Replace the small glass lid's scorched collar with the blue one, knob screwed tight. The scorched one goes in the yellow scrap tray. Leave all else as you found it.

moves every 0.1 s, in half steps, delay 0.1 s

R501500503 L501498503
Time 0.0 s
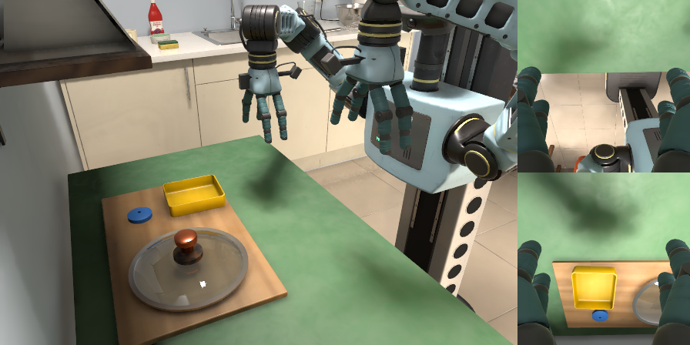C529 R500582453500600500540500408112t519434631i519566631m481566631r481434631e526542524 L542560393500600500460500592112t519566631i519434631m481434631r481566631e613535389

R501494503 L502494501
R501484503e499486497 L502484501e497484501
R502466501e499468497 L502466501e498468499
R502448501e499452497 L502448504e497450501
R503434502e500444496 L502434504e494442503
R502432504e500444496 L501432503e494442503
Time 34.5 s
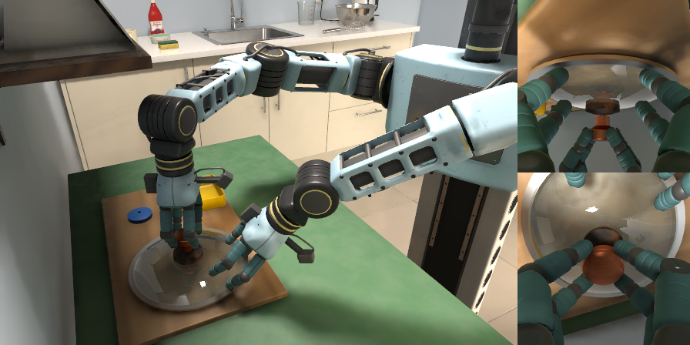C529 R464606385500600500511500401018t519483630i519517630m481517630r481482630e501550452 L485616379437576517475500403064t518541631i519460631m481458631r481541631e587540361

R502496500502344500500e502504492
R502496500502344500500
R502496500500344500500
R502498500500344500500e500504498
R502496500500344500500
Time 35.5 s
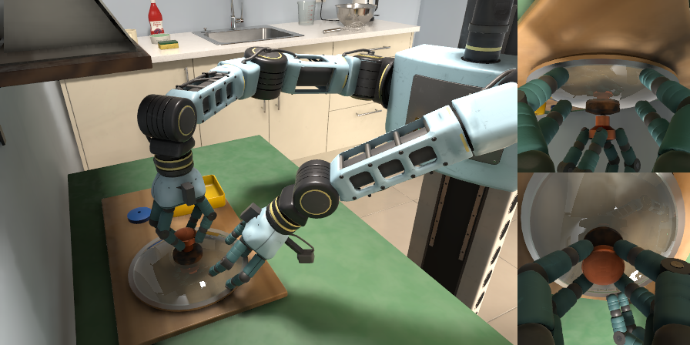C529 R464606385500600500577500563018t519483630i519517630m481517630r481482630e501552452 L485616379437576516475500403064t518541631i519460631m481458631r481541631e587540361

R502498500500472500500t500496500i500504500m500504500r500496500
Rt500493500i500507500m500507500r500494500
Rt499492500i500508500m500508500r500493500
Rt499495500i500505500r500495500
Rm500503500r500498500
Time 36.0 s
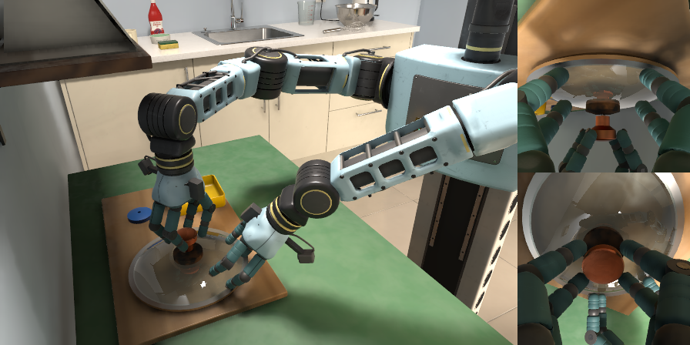C529 R464605385500600500558500581032t519476631i519524631m481524631r481476631e501552452 L485616379437576516475500403064t518541631i519460631m481458631r481541631e587540361

R500500500500508500500
R500500498500546500500
R500500498502590500500
R500500498502626500500e506498493
R500500500500642500500
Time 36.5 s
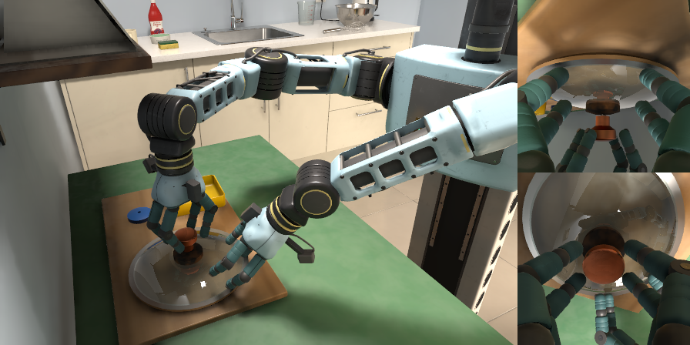C529 R464605385500600500573500568036t518473630i519526631m481527631r481473631e501552452 L485616379437576516475500403064t518541631i519460631m481458631r481541631e587540361

R500500500500648500500
R500500500500650500500e503494495
R500500500500650500500
R500500500500650500500
R502500500500650500500e501496496
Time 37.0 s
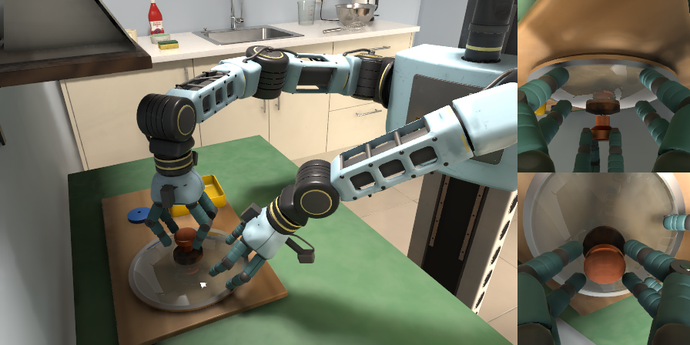C529 R464606384500600500597500474036t518473630i519526631m481527631r481473631e501551451 L485616379437576517475500403064t518541631i519460631m481458631r481541631e587540361

R500500500500650500500
R502500500500648500500
R502500500500648500500e503492497
R502500500500648500500
R500500500500650500500
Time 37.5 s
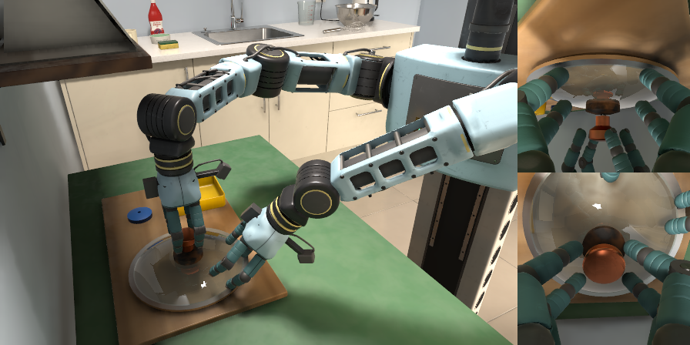C529 R464606385500600500527500404036t518473630i519526631m481527631r481473631e501550451 L485616379437576516475500403064t518541631i519460631m481458631r481541631e587540361

R500500500500650500500
R500500500500650500500e503494497
R500500500500650500500
R502500500500650500500t500505500i500495500m500495500r500505500
R502500500500650500500t500509500e504490499
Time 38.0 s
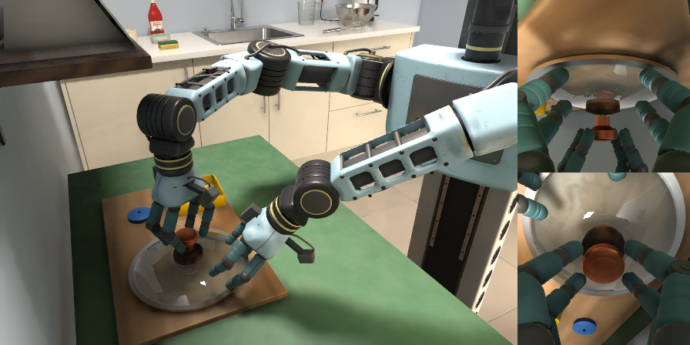C529 R464606385500600500431500428036t518473630i519526631m481527631r481473631e502549451 L485616379437576516475500403064t518541631i519460631m481458631r481541631e587540361

R502500500500642500500t500504500m500495500
R500500500500612500500t500504500i500495500m500495500r500504500
R500500500500574500500t500498500i500495500m500495500r500504500
R500500500500526500500t501500500i500499500m500499500r500501500
R500500500500486500500t500507498i500491497m500490497r500510497
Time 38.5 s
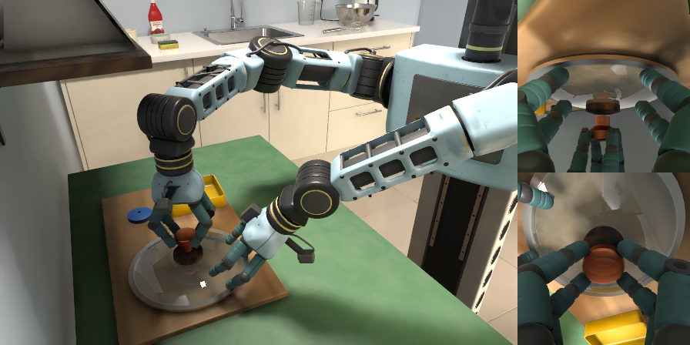C529 R464606385500600500400500508024t518479631i519520631m481520631r481479631e502547451 L485616379437576517475500403064t518541631i519460631m481458631r481541631e587540361

R500500500500432500500t500513496i500484493m500483493r500517493
R500500500500388500500t500511497i500484494m500484494r500516494e502504500
R502498500498358500500t500511496i500482493m500484493r500518493
R502498500500344500500t500512496i500480492m500482492r500520492
R502498500500340500500t499514494i500478490m500479490r500522490e500506498
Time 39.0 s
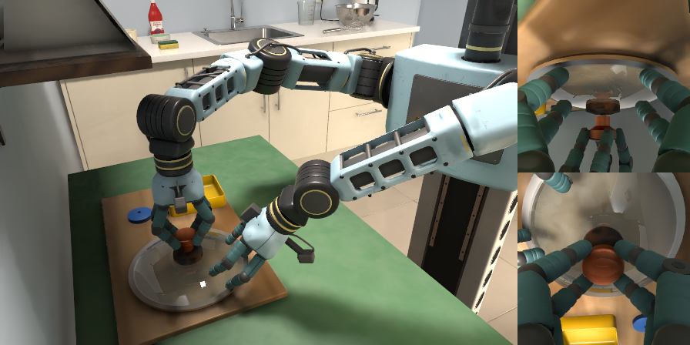C529 R464606385500600500407500463019t519482630i519517630m481517630r481482630e502548451 L485616379437576517475500403064t518541631i519460631m481458631r481541631e587540361

R500498500500338500500t499515494i500475488m500477489r500524489
R500498500500338500500i500476488
R500498500500338500500t500514494r500523489
R502496500500338500500i500476489e501504496
R502496500500338500500
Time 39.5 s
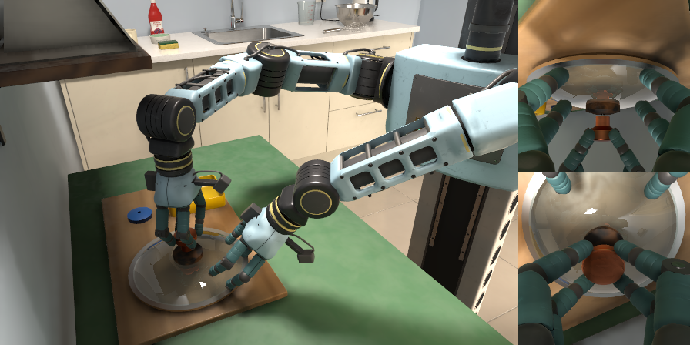C529 R464606385500600500492500400018t519483630i519517630m481517630r481483630e501550451 L485616379437576517475500403064t518541631i519460631m481458631r481541631e587540361

R502496500500338500500
R502498500500340500500
R502498500500340500500e501504496
R502498500500338500500
R500500500500338500500
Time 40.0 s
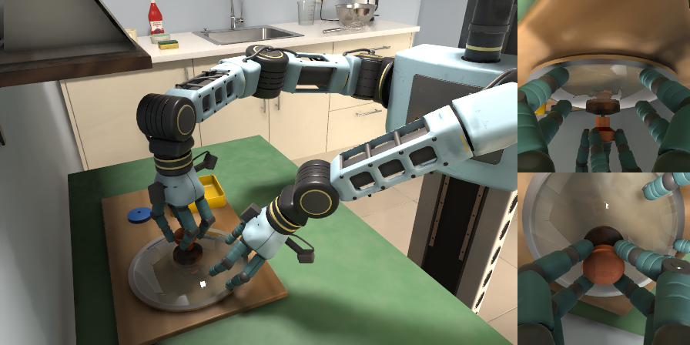C529 R464606385500600500586500449018t520483629i519517630m481517630r481483630e501551452 L485616379437576517475500403064t518541631i519460631m481458631r481541631e587540361

R500500500500338500500
R500500500500338500500e502502499
R500500500500346502500
R500498500500378502500
R500496500500420502500
